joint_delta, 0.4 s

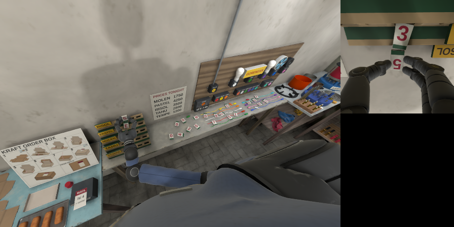R joints 8 8 -62 112 64 -16 -97, 701 93 256, 100 2 3, -2 100 7, 28, tips 0 -26 176, 15 25 177, -15 25 177. Torso joints 852. Base. Head -21 49. Camera 126 -30 885, 61 -23 -75, -36 -93 0

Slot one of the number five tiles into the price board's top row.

R513488501473497508502485t500514496i500490497m500489496 B500500500
